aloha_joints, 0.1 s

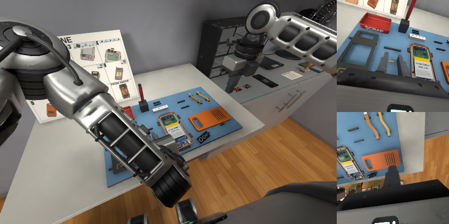R joints 78 67 -64 108 90 -106 30, 408 -328 141, 0 0 -100, 16 -99 0, 0. L joints 100 -16 -124 122 50 -105 -26, 345 -12 43, 83 13 -54, 16 -99 0, 25. Torso joints 388. Base. Head -15 47. Camera 117 -20 410, 65 -17 -74, -26 -97 0
[1.748, -0.272, -2.173, 2.129, 0.870, -1.827, -0.461, 0.22, 1.355, 1.170, -1.113, 1.879, 1.570, -1.844, 0.531, 0.00, 0.388, 0.000, 0.000, 0.000, -0.260, 0.828]

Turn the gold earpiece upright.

[1.737, -0.276, -2.185, 2.120, 0.864, -1.821, -0.459, 0.22, 1.355, 1.170, -1.113, 1.879, 1.570, -1.844, 0.531, 0.00, 0.388, 0.000, 0.000, 0.000, -0.262, 0.828]
